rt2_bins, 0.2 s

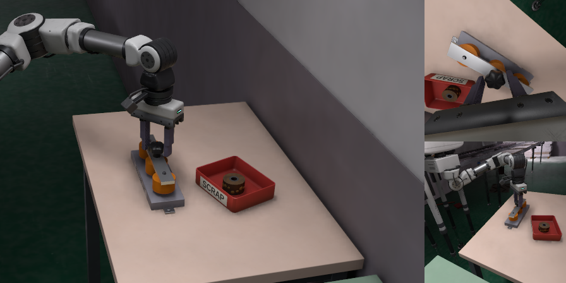R 721 -30 91, 0 -1 -100, -67 74 -1, 48. Camera 330 -1386 882, 32 82 -48, 94 -33 5

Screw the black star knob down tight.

0 128 128 128 128 128 210 144
